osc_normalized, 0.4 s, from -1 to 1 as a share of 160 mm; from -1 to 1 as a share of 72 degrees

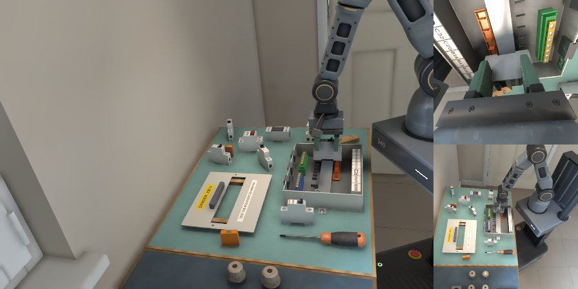R 305 -136 88, 0 0 -100, 87 -50 0, 44. Base. Camera 747 798 703, -10 -87 -49, -97 20 -16

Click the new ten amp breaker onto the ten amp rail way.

[-0.002, -0.015, -0.116, 0.000, 0.000, 0.000, 0.27, 0.000, 0.000, 0.000]
